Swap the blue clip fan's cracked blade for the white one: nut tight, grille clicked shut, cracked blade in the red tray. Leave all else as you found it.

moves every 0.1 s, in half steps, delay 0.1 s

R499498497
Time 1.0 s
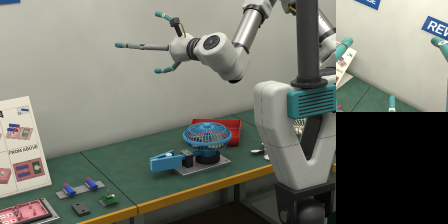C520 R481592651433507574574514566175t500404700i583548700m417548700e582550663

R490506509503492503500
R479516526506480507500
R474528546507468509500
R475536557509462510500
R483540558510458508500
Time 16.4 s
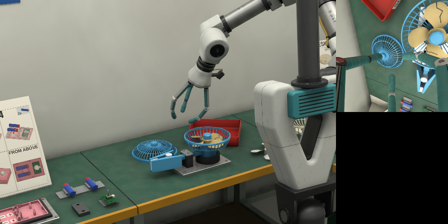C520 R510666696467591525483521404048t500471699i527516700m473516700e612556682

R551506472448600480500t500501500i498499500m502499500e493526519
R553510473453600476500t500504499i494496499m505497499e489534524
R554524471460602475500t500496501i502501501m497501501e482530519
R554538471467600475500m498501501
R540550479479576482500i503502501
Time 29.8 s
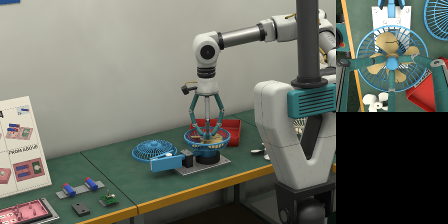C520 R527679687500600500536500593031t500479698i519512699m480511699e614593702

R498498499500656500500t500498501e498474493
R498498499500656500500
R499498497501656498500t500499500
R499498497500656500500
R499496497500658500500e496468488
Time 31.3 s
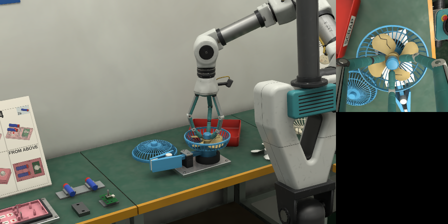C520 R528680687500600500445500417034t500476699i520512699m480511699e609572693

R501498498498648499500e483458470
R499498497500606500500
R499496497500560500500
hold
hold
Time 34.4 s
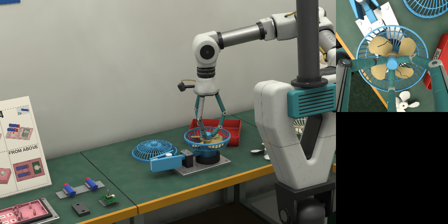C520 R527679687500600500525500597021t500484698i515509699m485508699e614593702

R499496497500344500500e508524507
R499498497500344500500
R499496497500344500500
R499496497500350500500i486489494m518494494
R499498497500392500500e503514503
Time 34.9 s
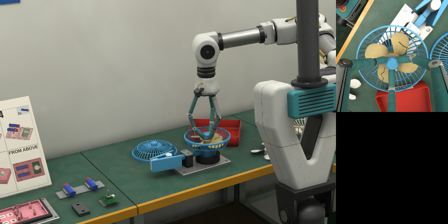C520 R527679687500600500425500566021t500483698i515509699m485508699e614599704

R499498497500440500500
hold
Rt500505498i490494496m511497496
Rt500506498i489494496m512496496
R500496496t500507498i488493495m513496495
R500496496500504500500t500504499i494496498m507498498
R500496496500508500500t500501500i500499500m501500500
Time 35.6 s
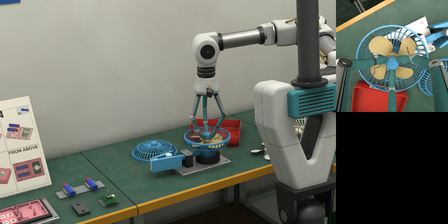C520 R527679687500600500410500544022t500483698i516508699m485509698e614599704

R500498496500538500500t500499500i501500500m499500500
R500498496500582500500t500498500i501501500m499500500
R499498497500624500500t500498500i502501500m499501500
R499498497500646500500t500498500m499501500e500480496
R497498497500654500500t500499500
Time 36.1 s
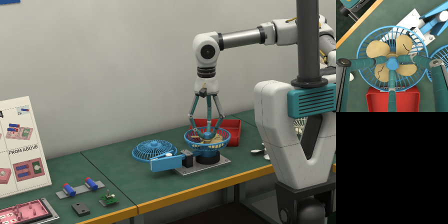C520 R528679687500600500441500580027t500480698i518509699m483510699e614597704

R497498497500656500500i501501500m498500500
R499498497500658500500t500498500m498501500
R499498497500658500500t500498501i501502500m498501500e498474493
R499498497500658500500t500498501i501501500
R499496497501656498500
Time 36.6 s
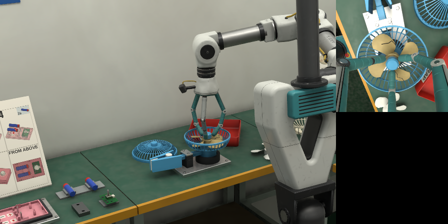C520 R527679687500600500556500583033t500477699i520511699m480512699e614592702

R499498497500656500500t500499500m499500500
R498498499500656500500e499472491
R498498499500658500500
R499498497500658500500
R499498497500658500500e494468487
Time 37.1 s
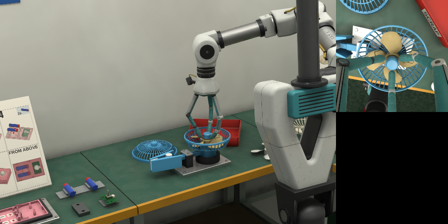C520 R527679687500600500600500497034t500476699i520511699m479512699e613586700

R501498498500656500500
R501498498500656500500
R501498498500656500500i500501500
R501498498500656500500e492464482
R499498497500658500500
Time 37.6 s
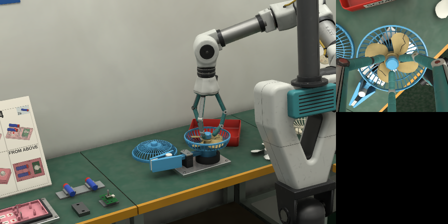C520 R527679687500600500541500409034t500476699i520512699m479512699e612579697

R499498497500658500500
R499498497500658500500
R499498497500656500500e485456473
R501498498498656499500
R501496498498630499500
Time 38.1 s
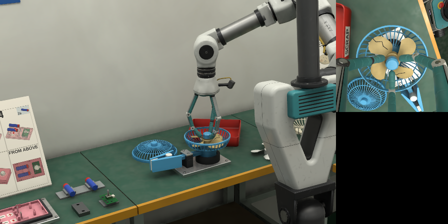C520 R527679687500600500436500423034t500476699i520512699m479512699e609569691

R501498498500582500500
R499498497500538500500
hold
hold
hold
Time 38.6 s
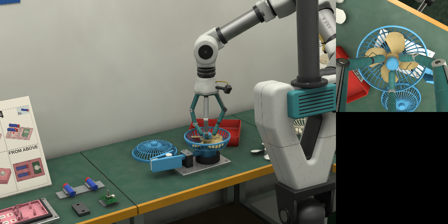C520 R527679687500600500408500461034t500476699i520512699m479512699e607566689

R499498497500496500500t500502500i499499500m502499500
R499498497500492500500t500508500i494496500m507496500
R499498497500490500500t500501500i499499500m502499500
R499498497500484500500t500506498i492495498m507496498
R499498497500446500500t500509497i488493496m513493496
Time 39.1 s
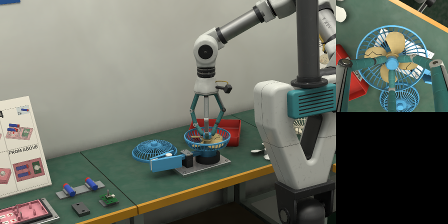C520 R527679687500600500410500457025t500481699i516510699m483509699e608567690

R499498497500400500500t500513496i484491494m516491494
R501498498502364501500t500508498i490493497m512495496
R500496500502348501500i492493497e517544528
R499496497502344501500t500508498i491492496m512494496
R499498497500342500500t500509497i488491495m514493495
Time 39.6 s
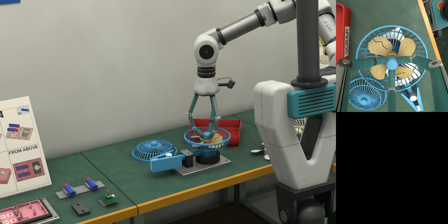C520 R527679687500600500475500403022t500483698i514510699m484509699e611574695

R499498497500344500500t500511497i486490495m515492495
R499496497500344500500i486490494m516491494e509542521
R497496497502344501500i486489494
R497498497502342501500
R497496497502342501500t500511496e503536514
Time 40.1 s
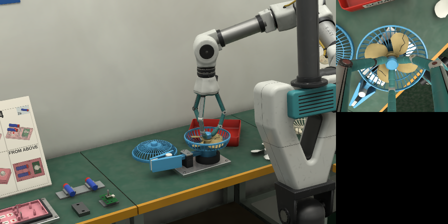C520 R527679687500600500576500435021t500483699i514509698m485509699e613583699

R497498497500342500500
R497496497500342500500
R499496497500344500500e507530511
R499498497500344500500
R500496496502344501500
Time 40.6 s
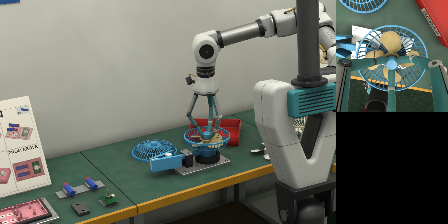C520 R527679687500600500591500540021t500483698i514509698m485509699e613589701

R500496496500342500500
R500496496500342500500e509530510
R500496496500342500500
R500496496500344500500e506522507
R500496496500344500500
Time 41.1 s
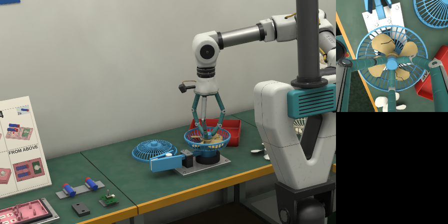C520 R527679687500600500503500600021t500483698i514509698m485509699e614595703

R500496496500342500500
R500496496500342500500e504524506
R501496498500350500500t500511497i487488494
R501496496500392500500
hold
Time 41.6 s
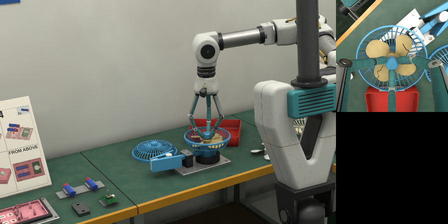C520 R527679687499600500415499552021t500483698i514509698m485509699e615599704

Rt500509497i489490495m513493495
Rt500510497i487489495m515492495
Rt500511497i487488494m516491494
hold
R499498497501504498500t500505498i493494497m508495497
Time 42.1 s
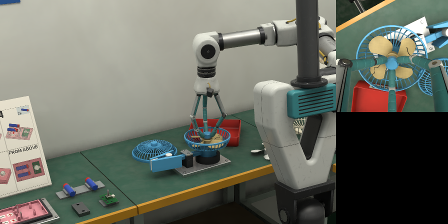C520 R527679687499600500410500544021t500483698i514509699m485509699e615600704

R500498496501508498500t500499500i499500500m500499500
R500498496500538500500i501500500m499500500
R500498496500582500500t500499500i501501500m499501500e501490498
R499498497500624500500t500498500i502501500m499501500
R499498497500646500500t500497500i502501500m498501500
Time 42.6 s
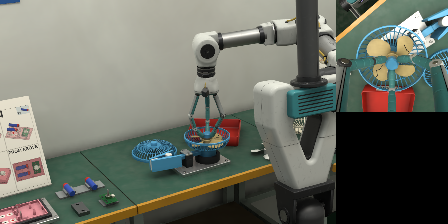C520 R528679687500600500440500580027t500480698i517511699m482511699e614598704

R498498499500654500500t500498500e498480495
R499498497500658500500m499500500
R499498497500658500500t500499500i502501500m499500500
R497498497500658500500t500498501e500476494
R498498499500656500500t500498501m499501500
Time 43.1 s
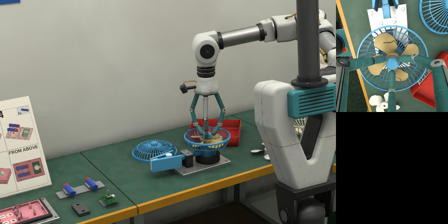C520 R527679687500600500536500593032t500478699i519512699m480511699e614594703

R498496499500656500500
R499498497500656500500i501500500e500474494
R499498497500658500500
R499498497500658500500
R499498497500658500500
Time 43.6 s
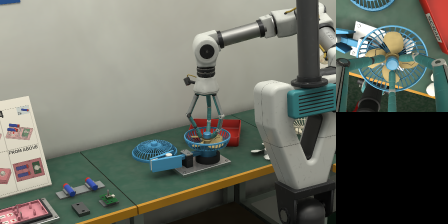C520 R527679687500600499600500508034t500477699i520512699m480512699e613588701

R499498497500656500500e494468487
R501498498501656498500
R499496497501656498500
R501498498500658500500
R499498497500658500500e496464483
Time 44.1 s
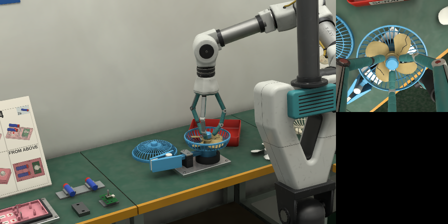C520 R527679687500600500551500414034t500477699i521512699m480512699e612581698

R501498498500658500500
R499498497500656500500
R499498497500656500500
R501498498500656500500e486456474
R501498496500658500500
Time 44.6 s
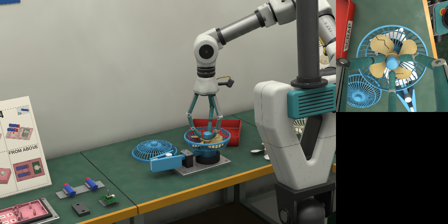C520 R527679687500600500445500416034t500477699i521512699m480512699e610572693

R499496497500630500500
R499498497500582500500
R498498499500538500500
hold
hold
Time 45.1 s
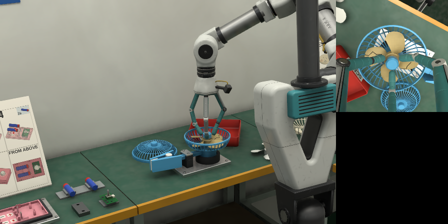C520 R527679687500600500408500461034t500477699i521512699m480512699e608566689

hold
R500498496500496500500t500503500i499499500m502498500
R501498496500492500500t500508500i494496500m507496500
R501498496500490500500t500505500i491495500m508495500
R501498498500484500500t500505500i496498500m504498500
R499498497500448500500t500503499i498499499m503498499
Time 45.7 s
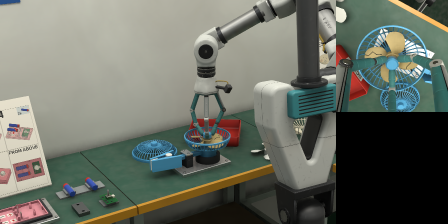C520 R527679687500600500410500457024t500482700i516509700m484509700e608567690

R498498499500404500500t500508497i492495497m510494496
R498498499500370500500t500513495i485490494m517491493
R498498499500356500500t500514495i484489493m519491492
R497498497500352500500m518491493e512540524
R497498497502350501500
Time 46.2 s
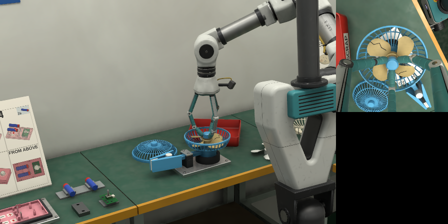C520 R528679687500600499461499408021t500484699i515509699m485509699e611575695

R497496497502350501500
R497496497502350501500
R497498497500350500500
R497496497500350500500
R498496495500350500500e505536515
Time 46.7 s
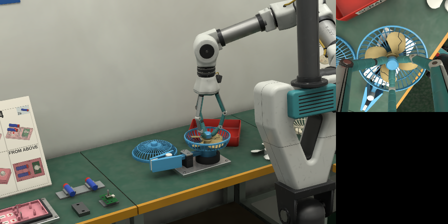C520 R527679687500600499570500429021t500484699i515509699m485509699e613583699

R500498496502350501500
R500496496502350501500
R500498496502350501500e507530511
R500496496500350500500
R500496496500352500500
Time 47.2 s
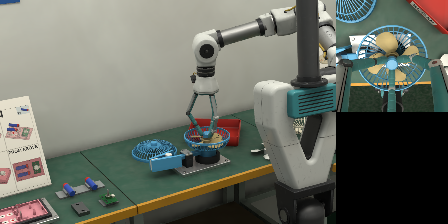C520 R527679687500600500599500517021t500484699i515509699m485509699e613589701

R500498496500352500500
R500498496500350500500e507528509
R500496496500350500500
R501496498500350500500
R501496498500350500500e504522506
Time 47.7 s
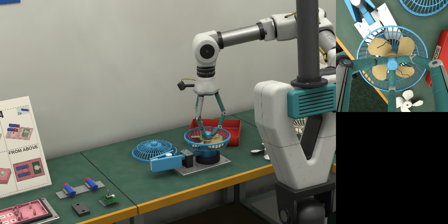C520 R527679687500600500523500597021t500484699i516509699m485510699e614594703

R501498498500350500500
R499498497500350500500
R499500497500350500500
R499500497500352500500e500520504
R501498498502358501500
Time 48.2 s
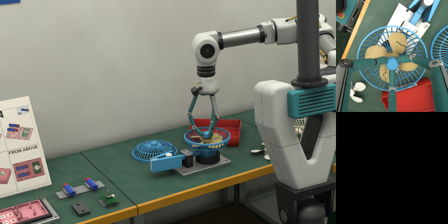C520 R527679687500600499433500574021t500484699i516509699m485510699e614599704

R501492498502398501500
R499488497500444500500
hold
hold
R499496497t500512496m517489493
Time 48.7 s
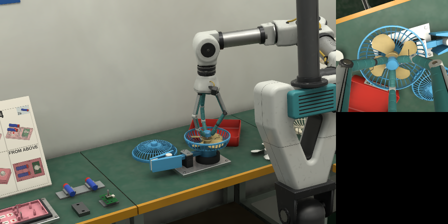C520 R527678687500600500404500528021t500484699i516509699m485510699e615600704

hold
hold
R493484491500502500500
R479474482500508500500
R453470461502518501500
R424476440502530501500
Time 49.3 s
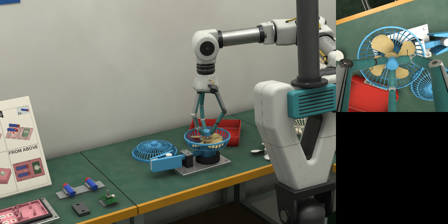C520 R526675686500600499405500530021t500484699i516509699m485509699e612598703

R398484419500544500500e390482469
R383488407500556500500e374484459
R377492401500564500500e368484448
R378496399502570501500e370490441
R378496399501574503500e376488432
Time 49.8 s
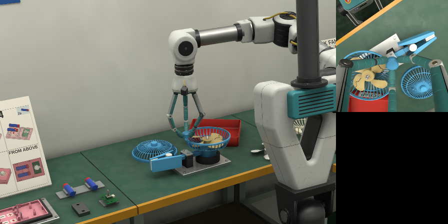C520 R502672668501600500424500565021t500484699i516509699m485509699e586594695

R378500399501576503500
R377510401499576502500
R382526405499574502500
R397556417499570502500
R418584433501564503500
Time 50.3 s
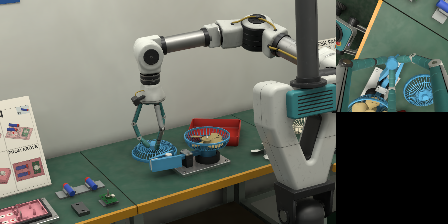C520 R479675650501600500463501593021t500484699i516509699m485509699e561596678

R448610457501556503500
R472616477501548503500
R491604490501536503500
R499580497501524503500
R503554499499514502500
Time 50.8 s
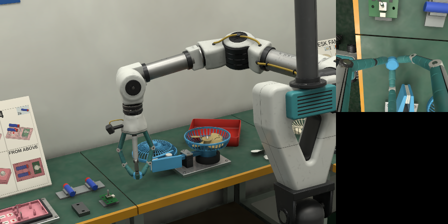C520 R470696643500600500499500600021t500484699i516509699m485509699e553608672

R503536499499506502500
R503522499
hold
hold
Rt500511497i483490493m517489493
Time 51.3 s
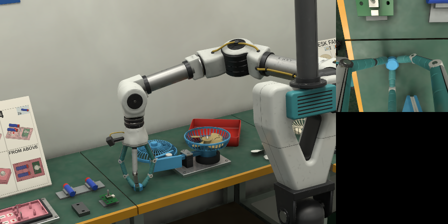C520 R470703643500600500503500600021t500484699i516509699m485509699e552610672

hold
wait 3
R503498499
hold
hold
R503498499
